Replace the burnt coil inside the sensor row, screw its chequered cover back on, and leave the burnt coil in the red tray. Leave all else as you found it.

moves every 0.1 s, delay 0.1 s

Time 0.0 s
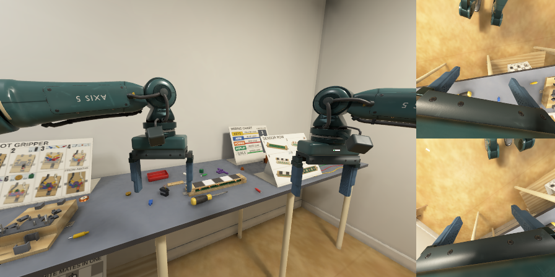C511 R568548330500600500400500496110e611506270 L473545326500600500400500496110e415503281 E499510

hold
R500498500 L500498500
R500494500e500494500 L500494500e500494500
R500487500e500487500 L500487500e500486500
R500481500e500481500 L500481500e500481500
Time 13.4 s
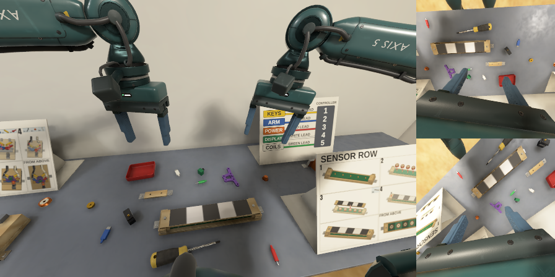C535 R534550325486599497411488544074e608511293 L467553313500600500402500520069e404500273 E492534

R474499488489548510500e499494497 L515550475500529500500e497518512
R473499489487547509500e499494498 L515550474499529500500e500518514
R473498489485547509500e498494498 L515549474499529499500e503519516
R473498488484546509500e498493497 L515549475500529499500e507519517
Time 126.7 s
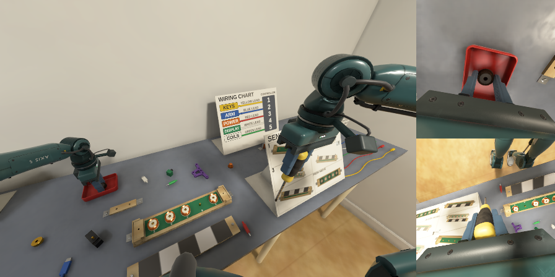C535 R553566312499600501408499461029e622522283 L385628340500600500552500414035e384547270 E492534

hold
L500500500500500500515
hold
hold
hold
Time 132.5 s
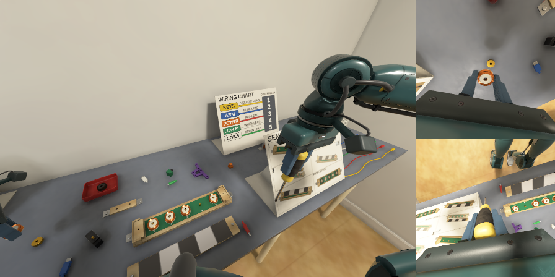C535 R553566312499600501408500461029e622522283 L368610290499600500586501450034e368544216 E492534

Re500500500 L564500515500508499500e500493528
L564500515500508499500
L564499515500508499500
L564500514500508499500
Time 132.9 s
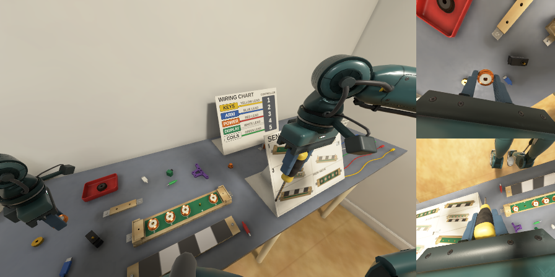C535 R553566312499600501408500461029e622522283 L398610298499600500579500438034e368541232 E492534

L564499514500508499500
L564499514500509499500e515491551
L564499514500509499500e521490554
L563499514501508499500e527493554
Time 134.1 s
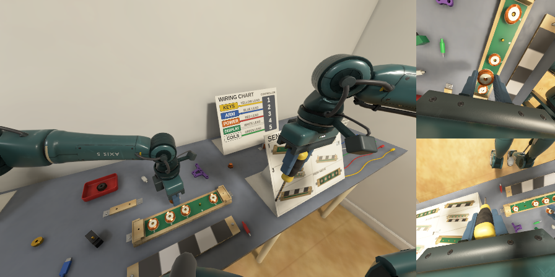C535 R553566312499600501408500461029e622522283 L475609318500600499552500415034e405537289 E492534

L545499510501506499500
L531499507500504500500
L515500504500502500500
L504500502
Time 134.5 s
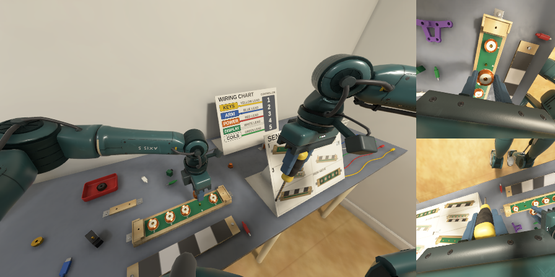C535 R553566312499600501408499461029e621522283 L492609322500600499545500411034e423538298 E492534

L500500501
hold
L500502500
L500511500
L500520500
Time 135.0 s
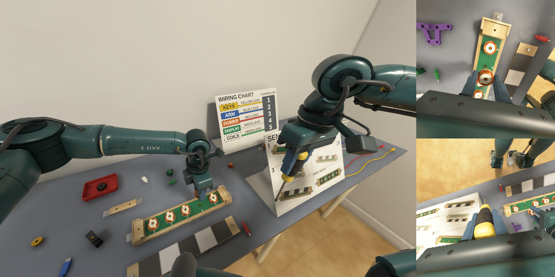C535 R553566312499600501408499461029e622522283 L492609323500600500545500411034e424539298 E492534

L500525500
L500525500
L500521499
L500515500
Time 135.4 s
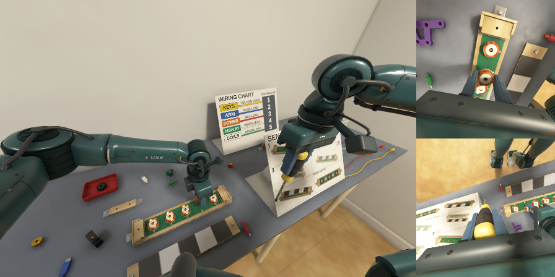C535 R553566312499600501408499461029e622522283 L492619323500600499545500411034e425544298 E492534

L500511500
L500509500
L500508500
L501508500
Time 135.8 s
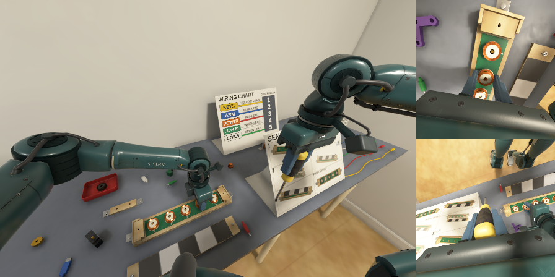C535 R553566312499600501408499461029e622522283 L492624323500600500545500411034e425547298 E492534

L501505500e501500500
Le500497500
hold
hold
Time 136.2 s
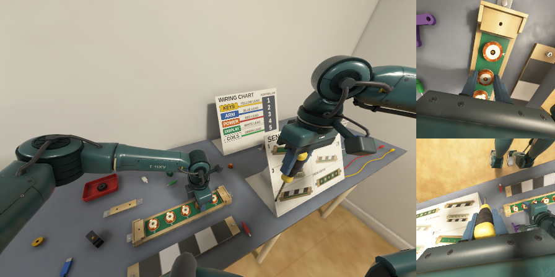C535 R553566313499600501408499461029e622523283 L492626323500600500545500411034e426548299 E492534

L501502500500500499520
hold
L500501500
L499501501500500500500
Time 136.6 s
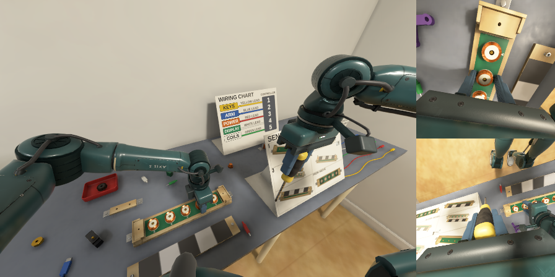C535 R553566312499600501408499461029e622522283 L493626322500600500545500411052e426547299 E492534

L499499501
L499489501
L499476499500500500526
L497469490
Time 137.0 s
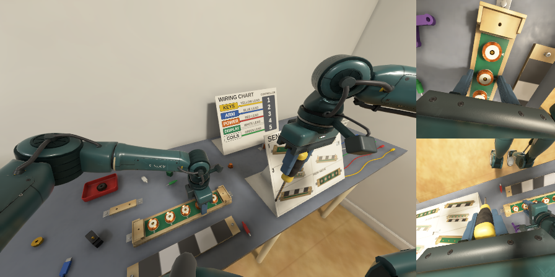C535 R553566312499600501408499461029e622522283 L492623323500600500545500411054e425545298 E492534

L495470479
L491480463
L489489451
L488494447
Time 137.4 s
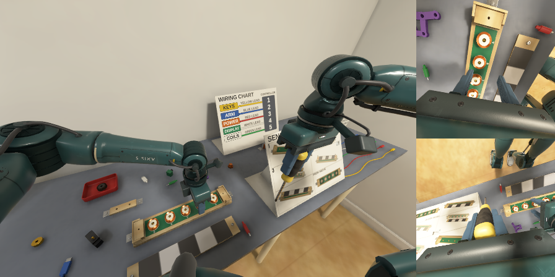C535 R553566312499600501408499461029e622522283 L490613311500600500545500411056e418539296 E492534

L489496450
L491497460e491494496
L494498473e495495498
L497499486e497497499
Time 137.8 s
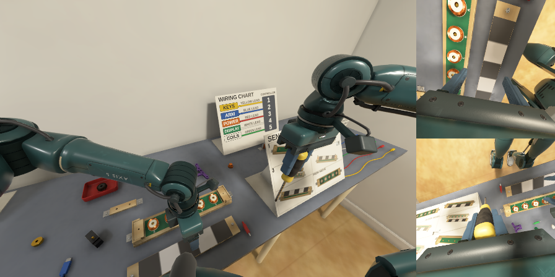C535 R553565312499600501408499461029e622522283 L486610292500600501545501411080e414536294 E492534

hold
hold
hold
L500514499
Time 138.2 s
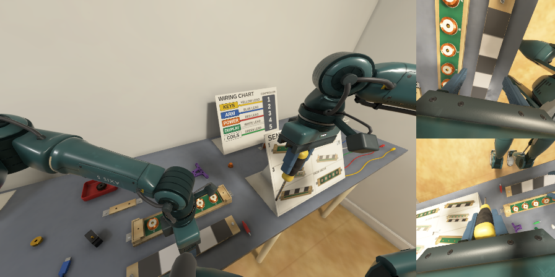C535 R553565312499600501408499461029e621522283 L486610290500600500545500411080e414535294 E492534

L500529499
L501534499
L501532499
L500528499
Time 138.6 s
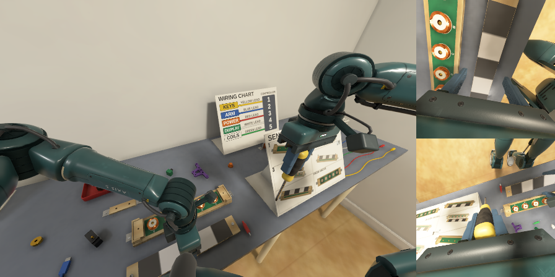C535 R553565312499600501408499461029e621522283 L486621289500600500545500411080e416543295 E492534

L500522499
L500512500
hold
L500500500
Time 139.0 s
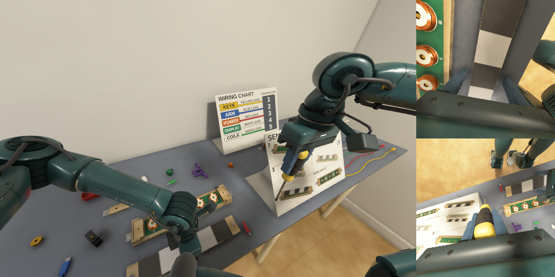C535 R553565312499600501408499461029e621522283 L486629289500600500545500411080e417547296 E492534

L500500500500500500460
L500500500500500500460
L500500500500500500460
L500500500500500500460
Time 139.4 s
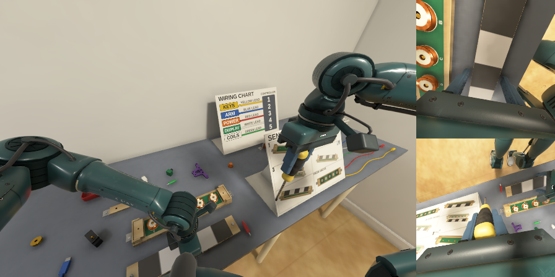C535 R553565312499600501408499461029e621522283 L486629289500600500545500411066e417547296 E492534

L500500500500500500460
L500500500500500500490
L500500500500500500490
L500500500500500500490
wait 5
L500487500
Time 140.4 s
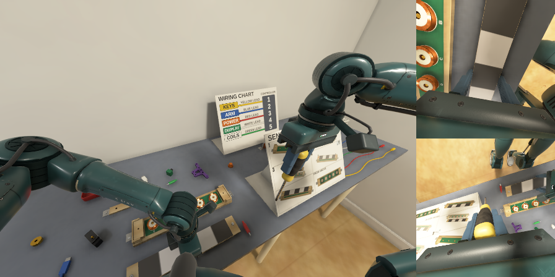C535 R553565312499600501408499461029e621522283 L486629289500600500545500411055e417547296 E492534

L499474502
L497463511501500500500
L495461522e490472495
L491475539502500501500
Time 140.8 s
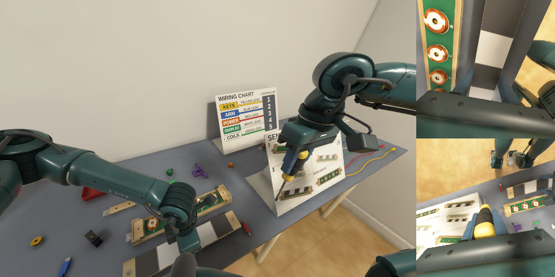C535 R553565312499600501408499461029e621522283 L485617292500600501545501411055e413538294 E492534

L489493551503500502500
L488504551504500502500
L490507542
L494512525502500501500
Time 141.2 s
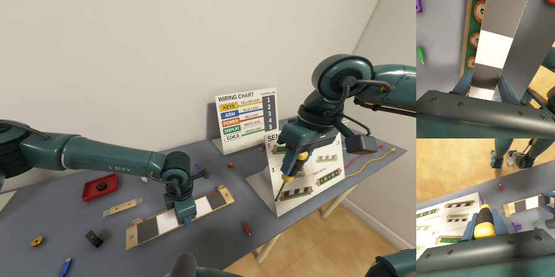C535 R553566312499600501408499461029e622522283 L480614312498600504545505411055e412538293 E492534

L497515512
L499510504
L500504500
L500500499
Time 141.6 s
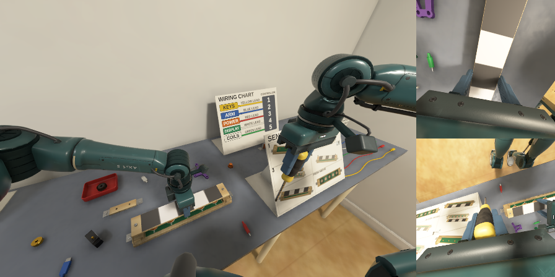C535 R553566312499600501408499461029e622522283 L479619317497600505545506411055e412540294 E492534

hold
L500500500
L500503500
L500506500500500501500
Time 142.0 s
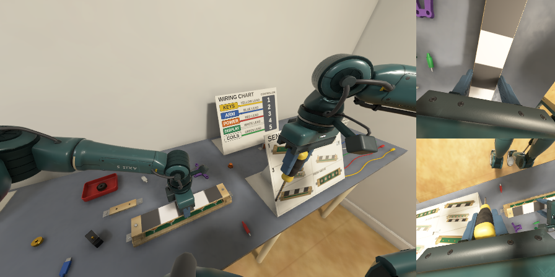C535 R553566312499600501408499461029e622522283 L479619317497600506545506411055e413541294 E492534

L500507500
L500506500
L501504500
L502503501
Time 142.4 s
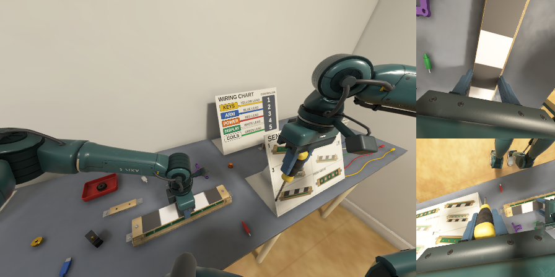C535 R553566312499600501408499461029e622522283 L479622317496600505545506411055e413542294 E492534

L503503501
L503503501
L503501499
L503501498
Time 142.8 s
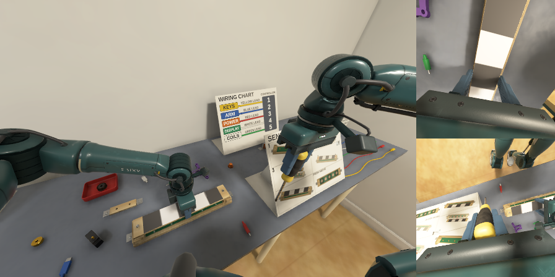C535 R553566312499600501408500461029e622522283 L479622317496600505545506411055e414542295 E492534

L504501496
L504501496
L504502496498501499500
L503502497496500498500
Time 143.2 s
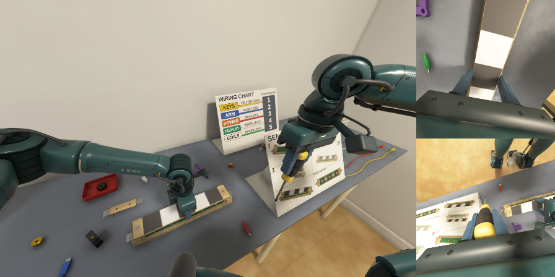C535 R553566312499600501408499461029e622522283 L480622316496600506545507411055e414542294 E492534

L503503498495500497500
L502503498495500497500
L501502499
L500502499
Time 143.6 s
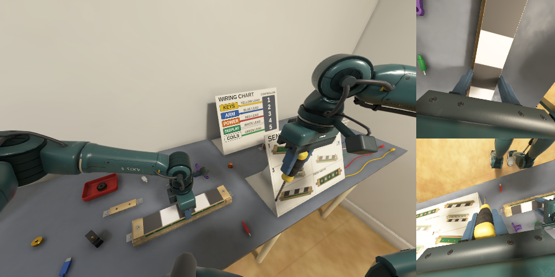C535 R553566312499600501408499461029e622522283 L480622316499600500545501411055e413543294 E492534

hold
hold
L500502500500500499521
hold
hold
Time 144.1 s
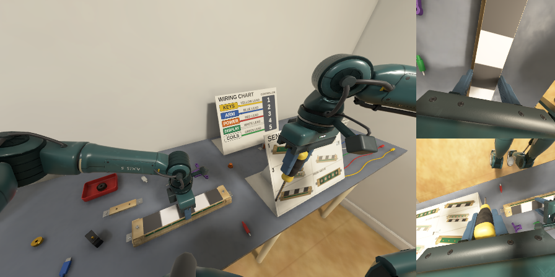C535 R553566312499600501408499461029e622522283 L479623316499600500545500411063e413544294 E492534

L500500500500500500500
L500498499
L500486500
L499472500e496481498
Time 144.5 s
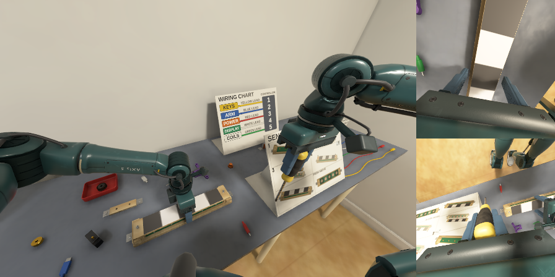C535 R553566312499600501408499461029e622522283 L479623316499600500545500411076e413544294 E492534

Re500501501 L493463498
L484462495
L466468489
L450474484
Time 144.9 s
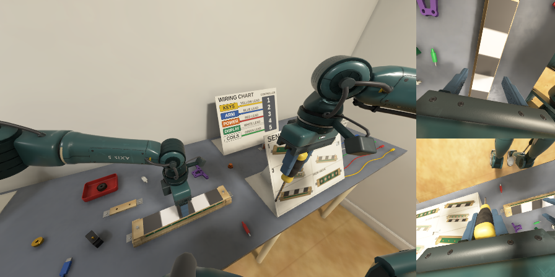C535 R553566312499600501408499461029e621523283 L475607314500600500545500411076e404534288 E492534

L442479481
L440480481e452491454
L440480481e455492448
L440480481
